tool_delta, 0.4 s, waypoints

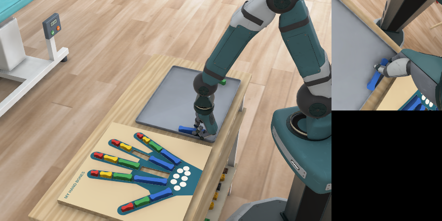R 94 985 1066, -55 80 24, 73 60 -32, 0, tips 48 45 119, 20 45 120, 5 41 64. Base. Camera 1001, 0 64 77, 100 0 0

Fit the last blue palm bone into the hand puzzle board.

R500490487t499502499i500500500m500499500 B500500500
